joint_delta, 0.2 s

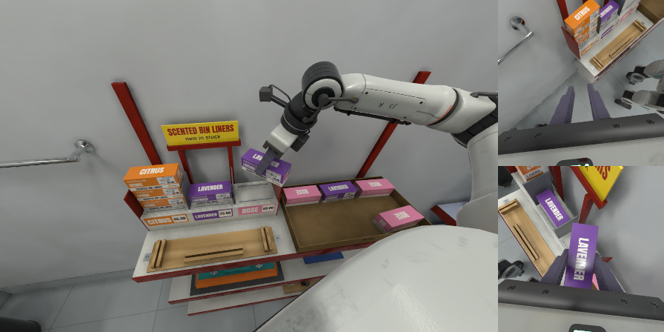R joints 102 73 -89 126 -94 79 28, 445 -270 242, 38 13 -92, 44 -90 6, 53. L joints 79 65 -42 103 -77 104 -15, 451 300 355, 24 -35 -91, -83 -56 0, 30. Torso joints 389. Base. Head -30 41. Camera 143 -42 566, 65 -37 -66, -50 -87 0

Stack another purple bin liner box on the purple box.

R490422493419561452284495 L500500500500500500499500 B500500500 E501500
